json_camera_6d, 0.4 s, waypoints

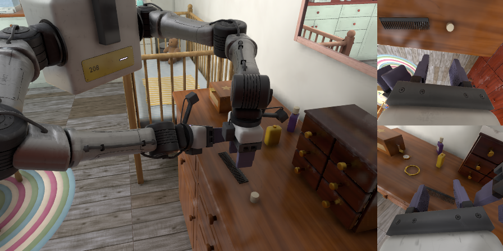R 71 22 728, 78 -6 62, 63 6 -78, 54. L 128 73 644, 0 84 54, 16 54 -83, 46. Base. Camera 557, 0 -84 -54
{"right": {"position": [0.071, 0.022, 0.728], "rotation": [-0.009, -0.997, -0.083, 0.626, 0.059, -0.778], "gripper": 0.054}, "left": {"position": [0.128, 0.073, 0.644], "rotation": [0.987, -0.087, 0.135, 0.161, 0.536, -0.828], "gripper": 0.046}, "base": [0.000, 0.000, 0.000]}

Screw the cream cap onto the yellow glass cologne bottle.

{"right": {"position": [0.161, 0.003, 0.816], "rotation": [0.019, -0.901, -0.433, 0.319, 0.416, -0.851], "gripper": 0.054}, "left": {"position": [0.163, 0.118, 0.660], "rotation": [0.933, -0.194, 0.304, 0.361, 0.506, -0.783], "gripper": 0.046}, "base": [0.000, 0.000, 0.000]}
